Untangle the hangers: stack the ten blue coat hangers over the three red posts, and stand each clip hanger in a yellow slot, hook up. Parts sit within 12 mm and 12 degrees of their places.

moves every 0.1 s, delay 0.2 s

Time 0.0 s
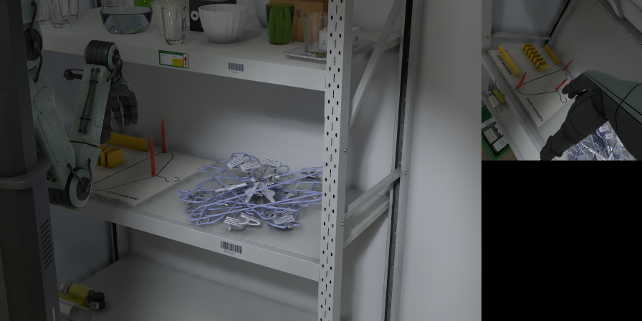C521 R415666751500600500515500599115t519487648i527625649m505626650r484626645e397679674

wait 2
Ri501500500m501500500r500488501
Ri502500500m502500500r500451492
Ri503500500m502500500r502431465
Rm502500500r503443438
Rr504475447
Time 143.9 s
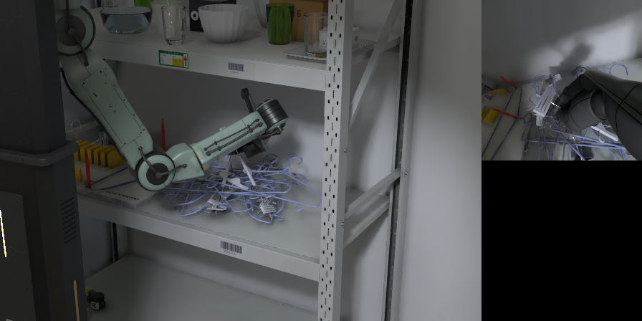C521 R493689767425558532555528578000t520555646i531563649m508560648r486552567e445674689

R486508495498496496500t500494501i500501500m499503501r500501500
R491505496499497497500r500499503
Rm500502501r500498505
Rt500500501i500498500m500500501r500498505
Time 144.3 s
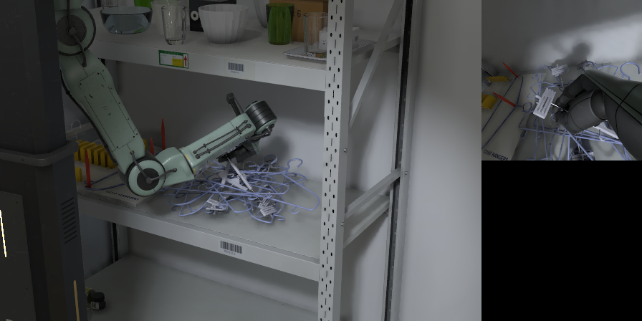C521 R487692765428564526552526581000t520550646i531564650m507563649r486552566e440676688

Rt501512497i498493498m500494498r500499504
Rt503521491i497488495m499489494r500500501
Rt503521491i497489495r500501498
R500500500t502511495i498493497m500495497r500501497
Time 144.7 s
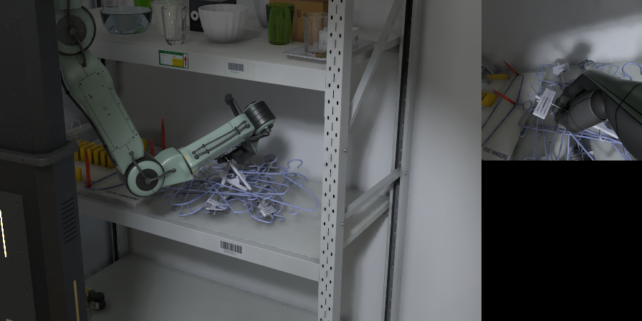C521 R487692765428564525552526581000t520553646i531563650m507561649r486550572e440676688

R500501500t501502499i499497499m501500500r500501497e499497500
Rt500495502i500501501m501504502r500501497e498494499
Rt499495501r500500499e497491499
Rr500499502e497488498
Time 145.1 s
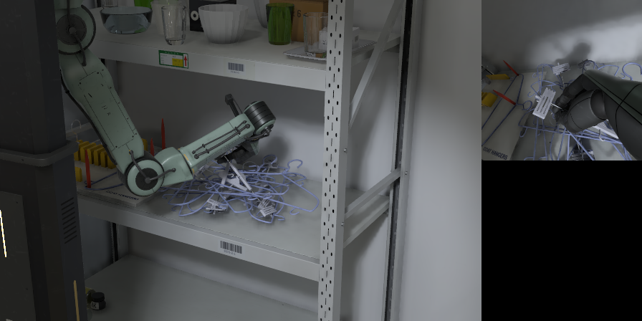C521 R487693765428564525552527581000t520552646i531564650m507561649r486552568e440675688

Rt499500500i500499499m501500500r500498504e496486498
Rt501512496i499493497m500494497r500499504e496484498
Rt503521491i497489495m499490494r500500501e496482498
Rt503522491i497489495m499490494r500501498e496482498
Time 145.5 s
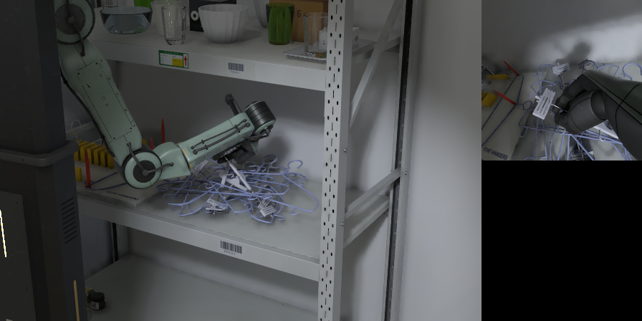C521 R487693765428564525552527581000t520551647i531563650m507562649r486550571e439669687

Rt502512495i498494497m500494497r500501497e497483499
Rt501503499i499498499m501498500r500501497e497484499
Rt500495501i500501500m501502501r500501497e498485499
R500499500i500501501r500501499e498487499
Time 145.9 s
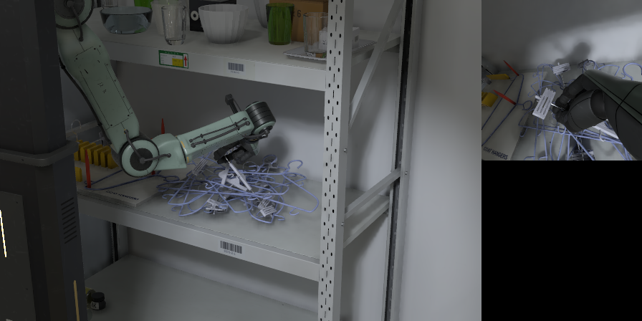C521 R487693765427564525552527581000t520553646i531563649m507561649r486551568e438661687

Rr500499502e499491499
Rr500498504
Rt500505498i499496498m500497499r500498505
Rt501516494i498491496m500493496r500499503
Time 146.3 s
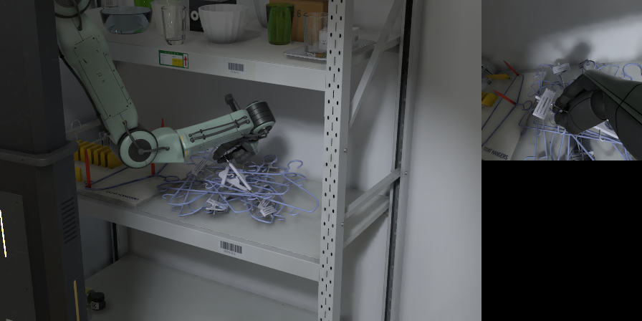C521 R487693765428564525552527581000t520550647i531564650m507563649r486551569e437657687

Rt502523491i497488495m499489495r500501499
Rt501514495i498493497m499494497r500501497
Rt500504499i499497499m500498499r500501497
R499500500t500496501i501500500m501502501r500501497
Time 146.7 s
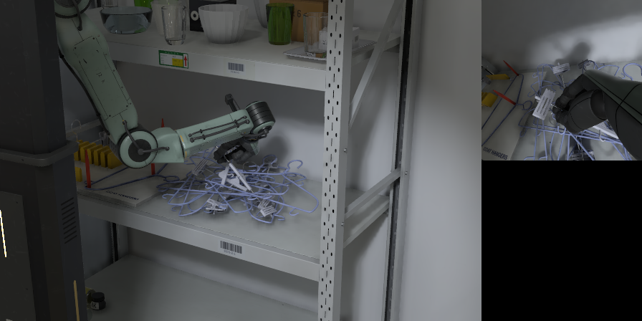C521 R487693765428564525552526581000t519554646i530562649m506561648r486551570e437657687

R495502498500498498500t499495501i501501500
R491503496500497496500r500500501
R487503494501496495500r500499503
R486500493503494495500t500505499i499497499m500498499r500498504
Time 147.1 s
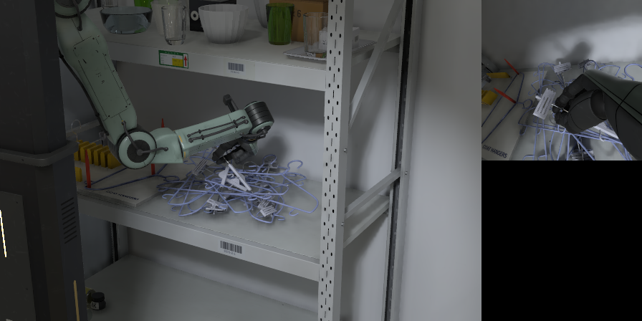C521 R485694764429566524551525582000t519549647i532564650m507563649r486551568e435657686

R493490492506495496500t502516494i498492497m500493496r500499503
R501481492508496498500t503523490i497488495m499489494r500501500
R505478491509497499500t502517493i497491497m499491496r500501497
R504479491509497499500t501508497i498495499m500495498
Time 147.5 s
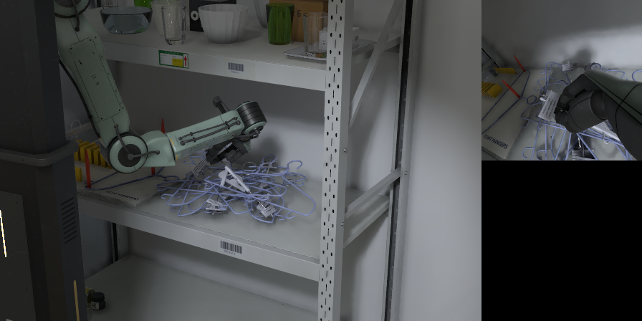C521 R482690761432569524546515587000t519553646i531562649m507562648r486550571e432659683

R498485490505496499500t501509497i498495498r500501497
R493492488501494499500t502514495i498493497m500494497r500501498
R494498483500491496500t503517493i498492496m500492496
R496502480501489494500t504520492i498490496m500490495
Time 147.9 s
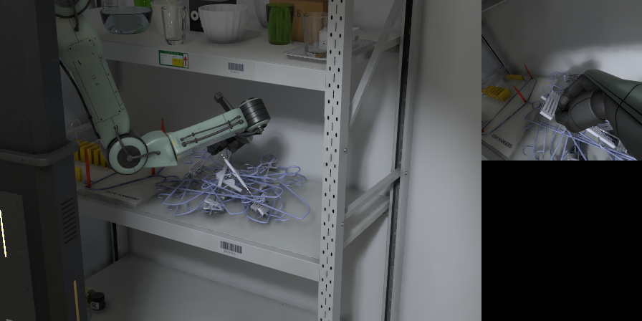C521 R481683756432569526541507591000t519553646i530561649m507561649r486552567e432659682

R498502482502491494500t504521491i498489495m500490494
R500500488502493495500i497489495
R501499495m499489494
R501500499t502517493i497491496m499491495
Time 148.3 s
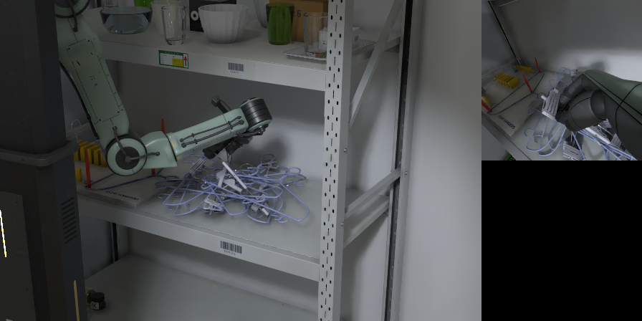C521 R480684748436574519529501596000t520554646i531561649m508561649r486552567e432659680

Rt502510496i498494497m499494497
Rt501506498i499496498m499496498
R500499499500499500500
R500500495501497498500t501508497i499494498
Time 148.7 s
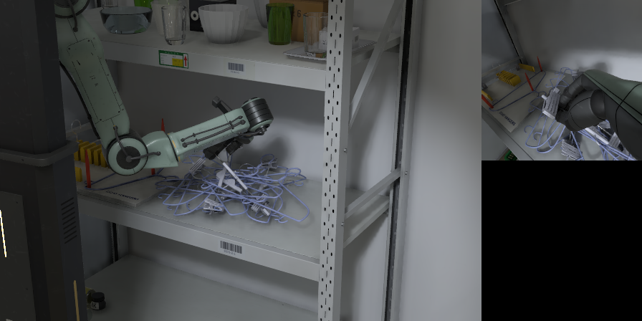C521 R481684748436574518528501596000t519554647i530563649m508562649r486552567e433659681

R500500490503495496500t502511496i498493498m500494497
R500501484504492494500t502513495i498491497m500493496
R499503481505490492500t502516493i498490496m500491495
R498505482507492493500t501508497i499494498m500495498
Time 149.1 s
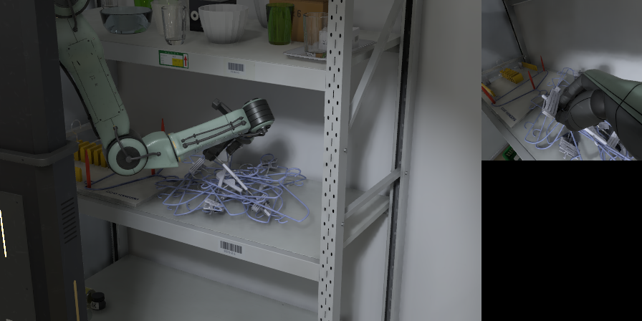C521 R481684743439577516520496598000t519554647i531562650m508562649r486552567e433659680

R499505483509496495500t501506498i498495498m499496498
R507500483513501499500
R516495484515505504500t501508497i498494498m499495497
R519494485516506506500t502511496i498493497m500493497
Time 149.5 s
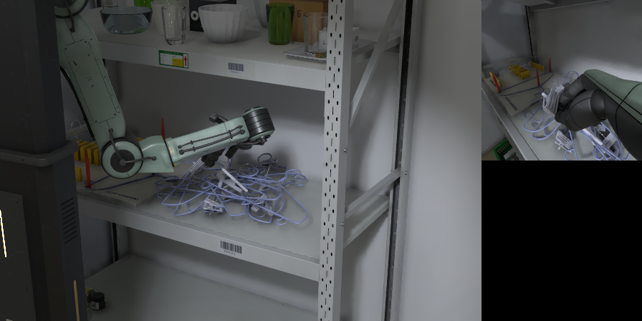C521 R482686736444579524514480597000t520553647i531562650m508562649r486552567e431660676

R519493486516507506500t502514494i498491496m500492496
R519493486515507506500t502517493i498490496m499491495
R518493486516507506500t503519492i497489496m498490495
R519493485517508506500t503521491i496488495m498489494
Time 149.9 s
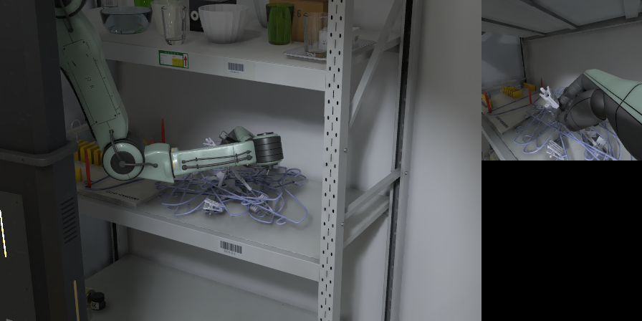C521 R490682730441565548526458587000t520554647i531562649m508561649r486552567e434659673

R519493485516508506500
R518494487515507505500
R517494487515507505500
R518494487516507506500t503517492i498489495m501491495
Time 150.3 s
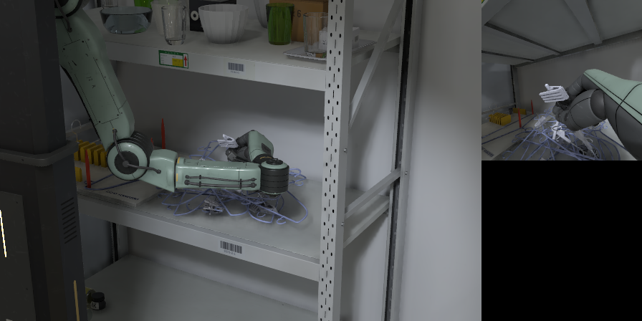C521 R499678725443544569540441570000t519555646i530562650m506561649r486552567e439657669

R518494487516507506500t502510496i499493497m502495497
R518493487516507505500t503512496i499492497m501494497
R518493487517507505500t502510496i499493497m500495497
R517494487516507505500t502513495i498492497m499493497
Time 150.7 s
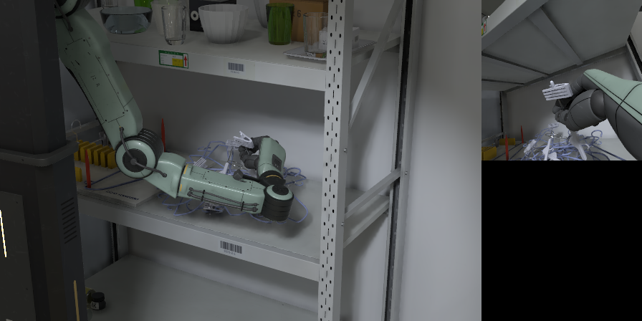C521 R507674719449520584552430549000t520553647i531562650m508561649r486552567e445655667

R516495489514507505500t502516494i497490496m499492496
R512495492511506504500t502518492i497489495m499491495e516490498
R508496494508504503500t502521491i497488495m499490495e513491499
R504498497504502501500t502522490i497487495m499490494e507496499
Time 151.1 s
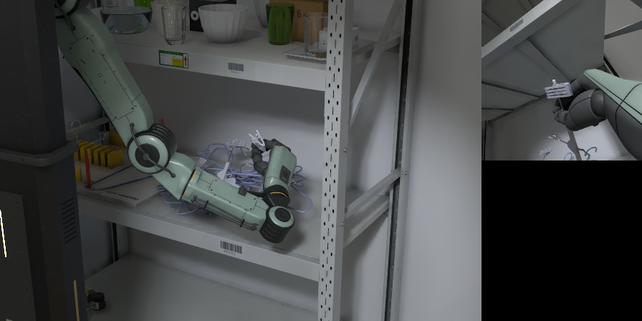C521 R515670715457497590562426527000t520553647i531562650m507560649r486552567e453651665

hold
Ri497487494
hold
Rt503522490
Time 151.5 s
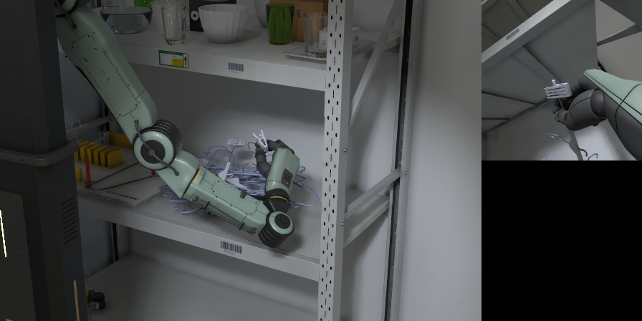C521 R516670714459493591563426523000t520554647i531562649m506559648r486552567e454649665

R500499500i496488495
Re497505500
Re495509501
R500499499501500499500e493512501
Re491514501
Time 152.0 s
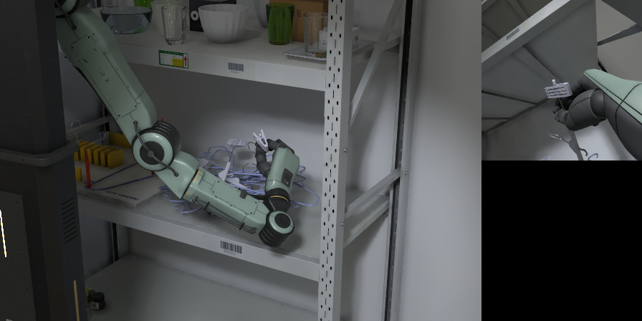C521 R516670714458494591563426524000t520554647i530563650m506559648r486552567e453651665

R500499500e490516501
Re489517501
Re489519501
Re489521501
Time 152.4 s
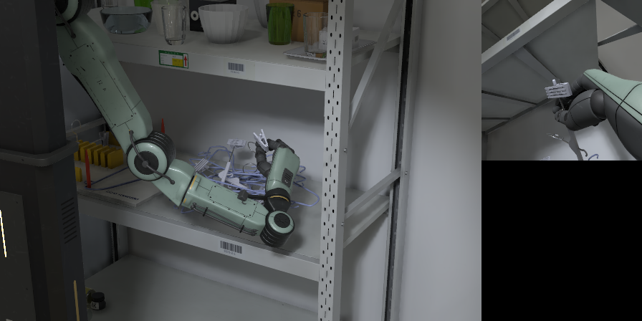C521 R516670714458493591563426524000t520554647i530563650m506559648r486552567e449658666

Re489522501
Re490522501
Re490523501
Re491524501
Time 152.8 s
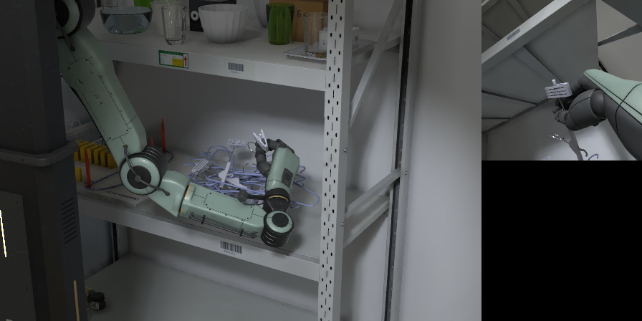C521 R516670714458494591562426524000t520554647i530563650m506559648r486552567e445668666

Re492524501
Re493523501
Re494522501
Re495522501
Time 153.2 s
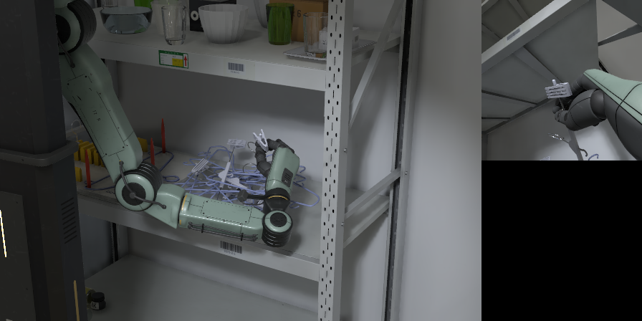C521 R516670714458494591563426524000t520554647i530563650m506559648r486552567e441678667

Re495522500
Re496522500
Re497522500
Re497522500
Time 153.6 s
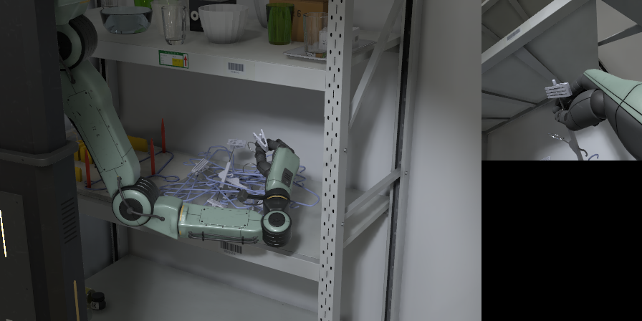C521 R516670714458493591563426524000t520554647i530563650m506559648r486552567e439688667

Re498521500
Re499520500
Re499520500
Re500520500
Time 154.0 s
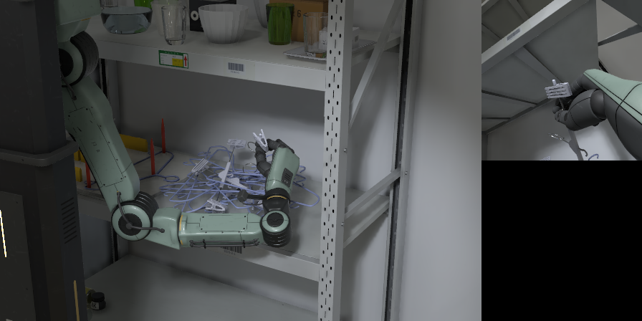C521 R516670714458493591563426524000t520554647i530563650m506559648r486552567e439698667

Re500520500
Re501517500
R500500500e501514500
Re501511500
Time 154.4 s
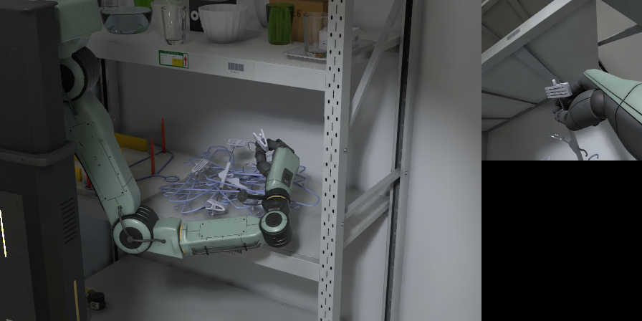C521 R516670714458493591563426524000t520554647i530563650m506559648r486552567e439706667

Re500510500
hold
Re500506500
R500501499
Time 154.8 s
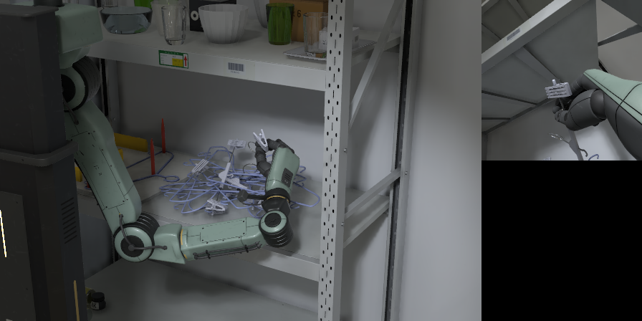C521 R516670714458493591563426523000t520554647i530563650m506559648r486552567e439710667

hold
R500500500
hold
hold
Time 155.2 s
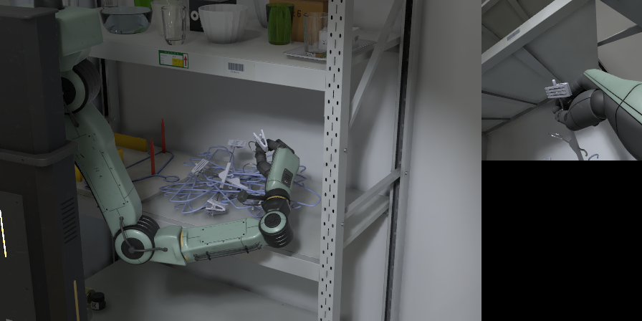C521 R516670714458493591563426523000t520554647i530563650m506559648r486552567e439711667

hold
R497501496502500500500
R494503492505500500500
R490504487509500500500
R487505483511500500500
R484506481513499500500
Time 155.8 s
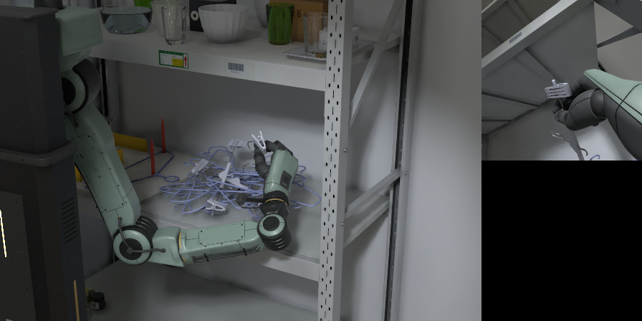C521 R514670711458488590563425519000t520554647i530563650m506559648r486552567e436712667

R483506481514498500500
R485506482514498501500
R487507482513498501500
R492511483512498501500
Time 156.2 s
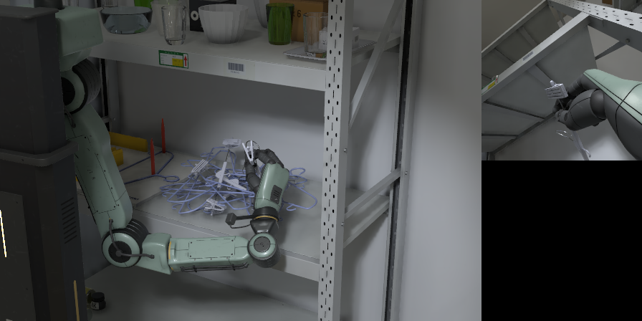C521 R507672703457470585563423505000t519555647i530562650m506559648r486552567e430714668

R497515484511497501500
R500518485511497501500
R500519486511497502500
R500519486510497502500
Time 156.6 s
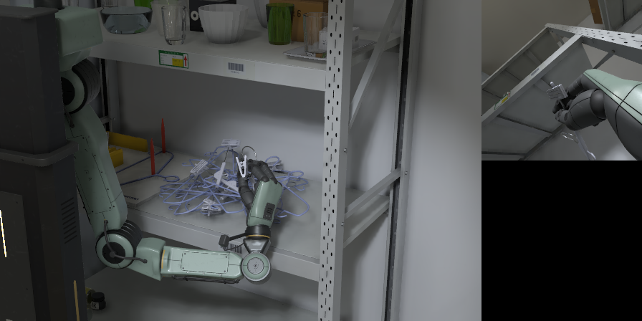C521 R504677695456454577565424493000t519555646i530562650m506559648r486552567e429714668

R501519486510497502500
R503520488507499505500
R506521491504502508500
R507523492501505511500
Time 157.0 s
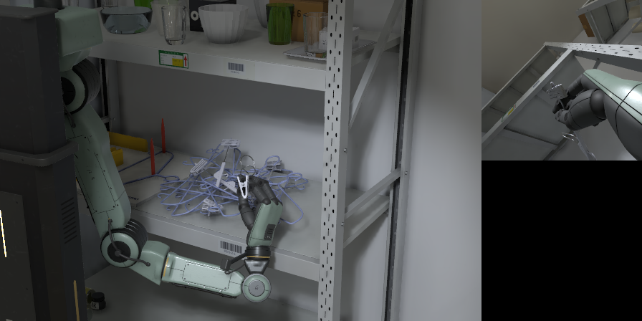C521 R504685688456441567569429483000t519555646i530562650m506559648r486552567e432714668

R508523494499507513500
R510521495499507511500t503518492i497488495m501492496
R513517496499505507500t503520491i497487495m501491495
R518508497498503503500
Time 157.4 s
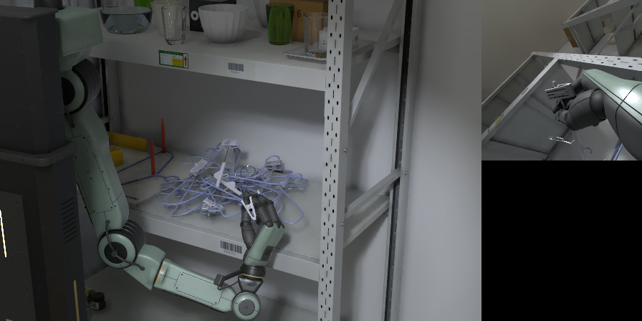C521 R508695685472433569578442476000t520555646i530562650m506559648r486552567e428715668

R520500500497502499500t502521490i497486494
R516495508498502497500t502522490m498490494
R511493516500502497500
R507495518501502497500
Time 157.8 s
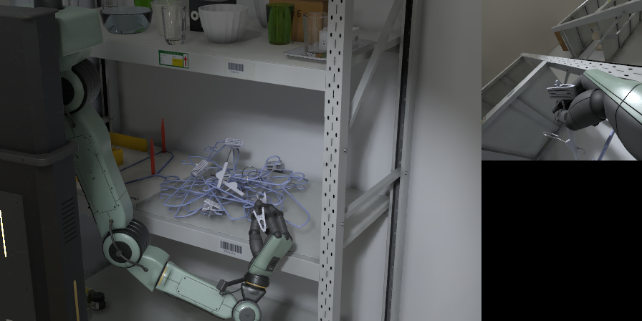C521 R516698684477434572579444474000t521554647i531562650m509559648r486552567e436712667

R504499516500503497500
R498507507498505498500
R492515498496506498500
R489519494495505498500
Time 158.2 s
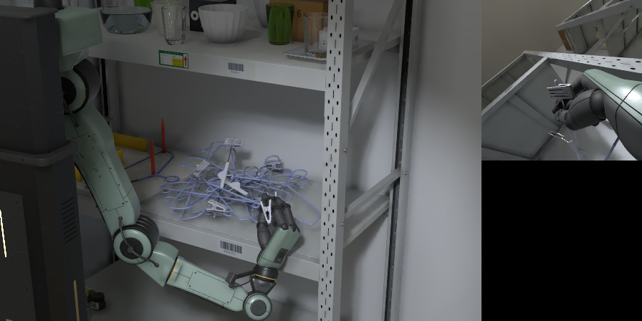C521 R519697692476435572575441472000t520555647i531562650m507558648r486552567e438712668

R488518492495505499500
R485513489495503500500
R482506488495499501500
R485502490496498501500
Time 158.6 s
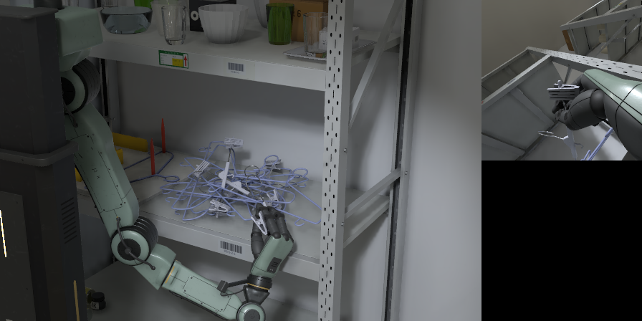C521 R514705689481441578572438470000t520555647i532562650m507559648r486552567e435713666

R490501493498499501500
R495500496m500491495
hold
hold
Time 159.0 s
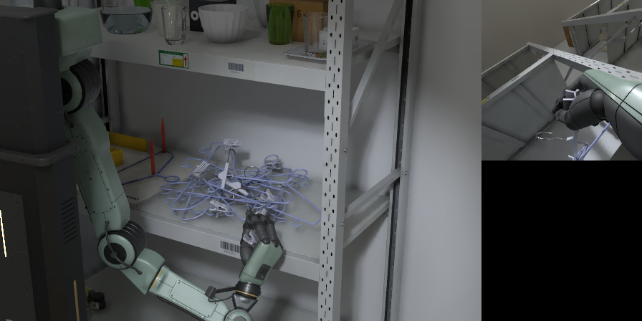C521 R508706685481444581574438475000t520555646i532562650m507559648r486552567e429714666

R500500500
hold
R499499503502501503500t502518492i496488495m500492496r500501499
R497498508505501507500t501510495i498493497m500496498r500501497
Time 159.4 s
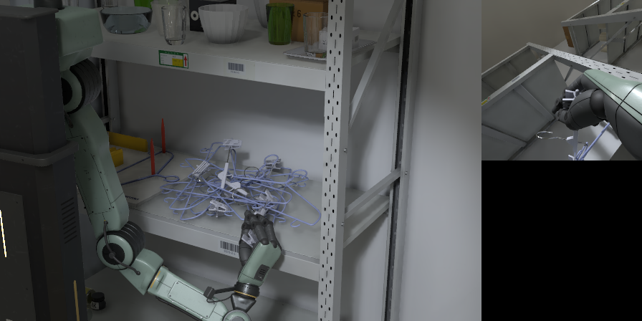C521 R508706685481444581574438475000t520555646i532562650m507559648r486552567e429714666

R493494511506501510500t499502499i499496499m501500500
R491490512506502511500t499496500i500499500m500502501r500501499
R491487509506505511500m500502501r500499503
R492484505505507509500i500499500r500498505
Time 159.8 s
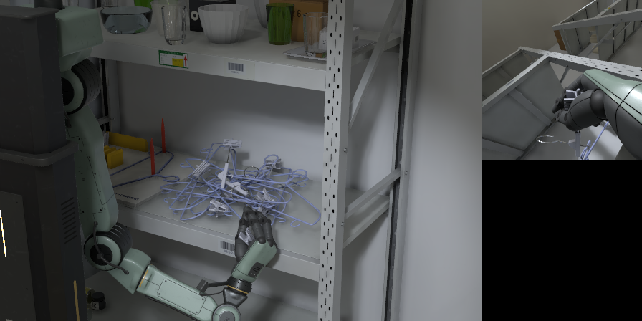C521 R506703689490436576581450469000t520553647i532563650m507560649r486552565e416717670

R495482503502503503500t499498500m500502501r500498505
R498480502500498498500r500499504
R499478502500496496500i499499499r500499503
R499477502499495495500t499500500
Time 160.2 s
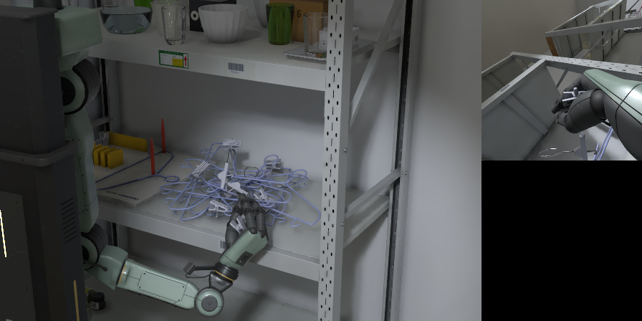C521 R504695691496433574582456464000t520551647i532562651m507561650r486550571e405717671

R499477503499494495500
R500478502499494496500
R504479504498493497500
R509480505496491499500r500500501
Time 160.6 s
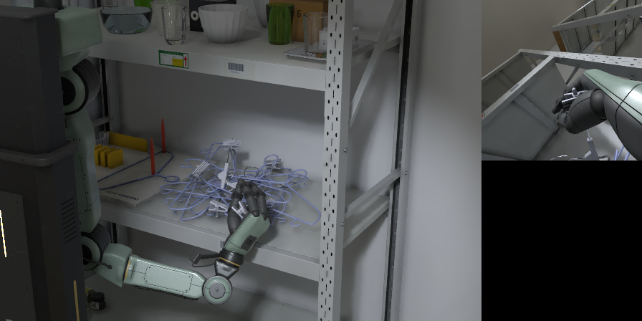C521 R503685692485435574582449472000t519550647i531562650m507562650r486549572e408717671

R513482506495490501500t500501501i499499500m500499500
R515484507495490502500
R516484508494489502500t500501500
R517484508494489502500i500498499
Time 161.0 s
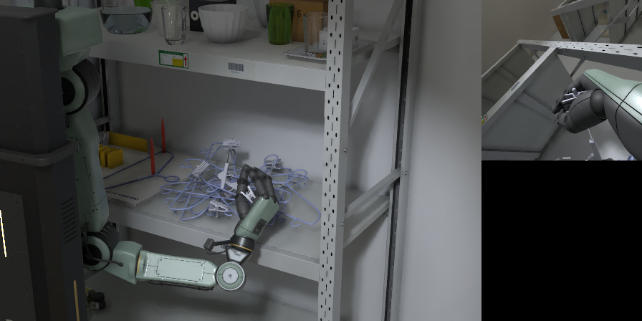C521 R508677695474440575585448488000t519551647i531562650m507562650r486549573e416717670

R517485509494491504500
R515486510495494506500t500501500
R511489508496496506500i499498500m501499499
R507493506497498505500
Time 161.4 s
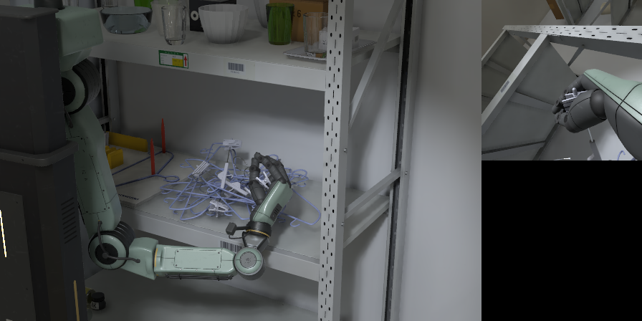C521 R515670699466444576588453505000t519551647i531562650m507561650r486549573e424715669

R503496503
hold
R500500500500500501500
hold
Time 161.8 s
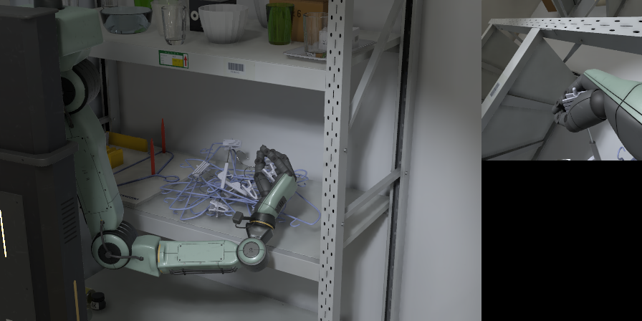C521 R517669701467445577590457508000t519550648i531562650m508562650r486549573e425715669

hold
R502497504498500501500
R505493509497499501500
R509487517495497502500
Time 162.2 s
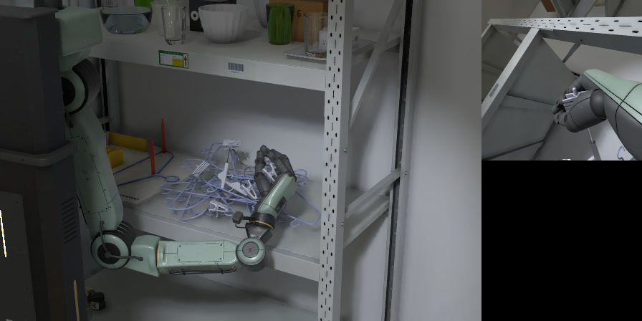C521 R518668701468445577591458508000t519550648i531562650m508562650r486549573e425715669

R512482523492497504500
R513481526490498505500
R513481526489499506500
R512483524486501509500
